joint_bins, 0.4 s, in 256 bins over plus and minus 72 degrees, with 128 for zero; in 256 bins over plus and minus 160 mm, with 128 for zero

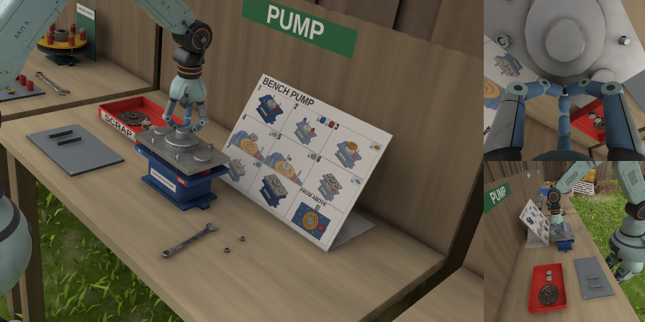R joints 4 25 98 0 49 -109, 500 -34 136, 1 0 -100, -26 97 -1, 9, tips 0 -12 132, 11 6 132, -11 6 132. Torso joints 287. Base. Camera -324 -1022 758, 64 60 -48, 73 -68 12

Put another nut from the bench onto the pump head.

128 129 128 128 127 128 8 128 128 128 128 128 128 128 128 128 128 128 128 128
